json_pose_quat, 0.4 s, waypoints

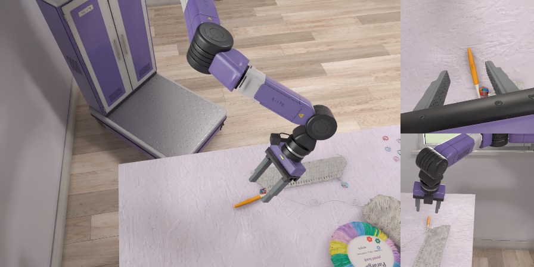R 847 -404 77, -19 -56 -81, -83 53 -17, 65. Camera 904 -793 881, -33 46 -83, 81 58 0
{"arm": {"position": [0.847, -0.404, 0.077], "rotation": [0.222, 0.433, -0.847, 0.215], "gripper": 0.065}}

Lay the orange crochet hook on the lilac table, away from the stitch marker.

{"arm": {"position": [0.835, -0.421, 0.020], "gripper": 0.030}}
